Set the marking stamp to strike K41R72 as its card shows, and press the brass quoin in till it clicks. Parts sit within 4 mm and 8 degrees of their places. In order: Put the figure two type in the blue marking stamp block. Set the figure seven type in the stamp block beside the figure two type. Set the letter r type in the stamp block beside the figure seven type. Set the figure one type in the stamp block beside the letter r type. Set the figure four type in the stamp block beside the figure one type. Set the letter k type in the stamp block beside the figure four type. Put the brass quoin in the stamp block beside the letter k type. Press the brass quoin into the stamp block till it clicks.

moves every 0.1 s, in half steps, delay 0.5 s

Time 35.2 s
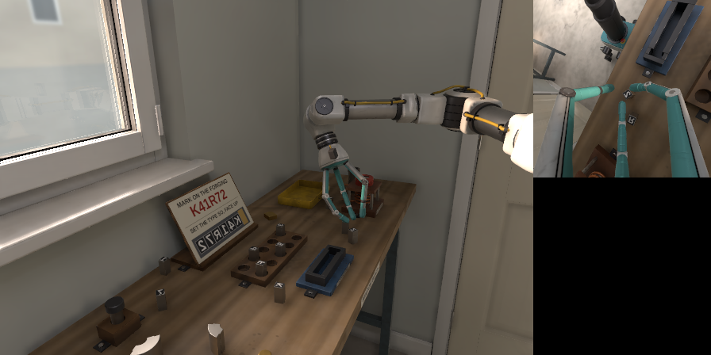C519 R558603469526588461421542544034t500476699i521512699m480512699e627535478

R502522494517472514500
R502518494
hold
hold
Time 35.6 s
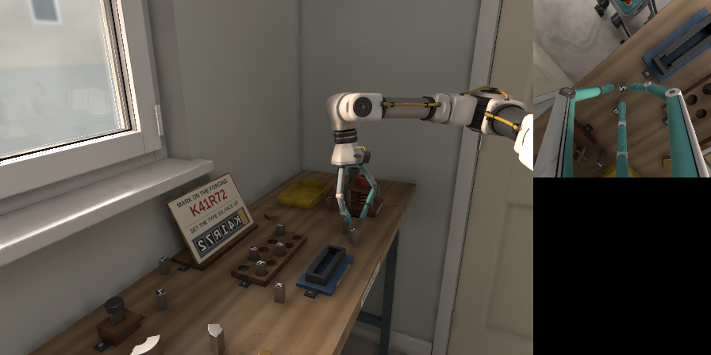C519 R557604470507599490401508509034t500476699i521512699m480512699e642536476

hold
hold
R501504498
R501510498
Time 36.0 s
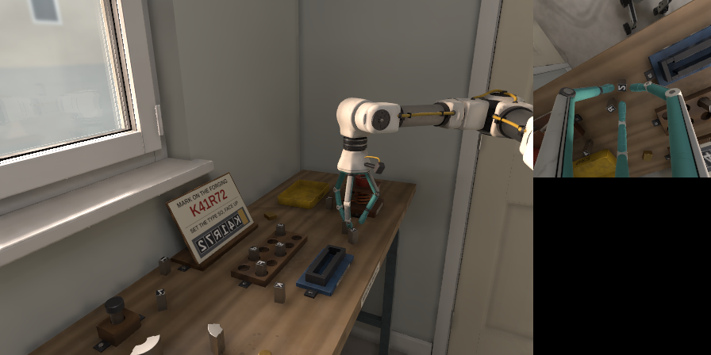C519 R557607470500600500400500494034t500476699i521512699m480512699e648538475

R502522497500502500500
R503530495t500502500i498499500m502499500
R503530495500504500500t500504500i496498500m503498500
R502524497t500504500m503498500
Rt500504500i496498500m503498500
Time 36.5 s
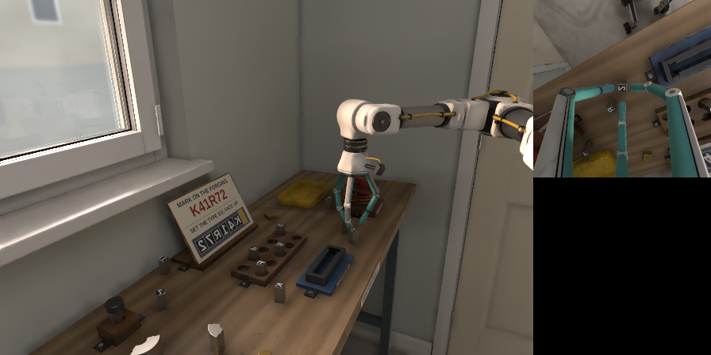C519 R557608470500600500400500494034t500476699i521512699m480512699e648538475

Rt500504500i496498500m503498500
Rt500504500i496498500m503498500
R502498497t500504500i501500500m503498500
Rt500499500i501500500m503498500
